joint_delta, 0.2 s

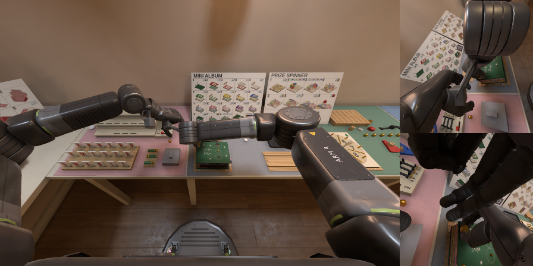R joints 82 10 -101 95 45 -93 114, 477 10 77, 1 1 -100, 92 -40 0, 9, tips 14 32 124, 24 56 125, 6 57 126, -10 43 56, -22 42 51. L joints 86 48 -87 107 88 -53 -2, 465 108 173, -1 0 -100, -50 87 0, 28, tips 15 -25 125, 24 -68 125, 6 -68 126, -10 -40 66, -21 -39 59. Torso joints 312. Base. Head 0 47. Camera 85 2 601, 66 0 -75, 0 -100 0

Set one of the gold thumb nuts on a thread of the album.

R500498500496504500496491t503513496i499495498m500495498r500500500l500500500 L500500500500500500499499t500500500i500500500m500500500r500500500l500500500 B500500500
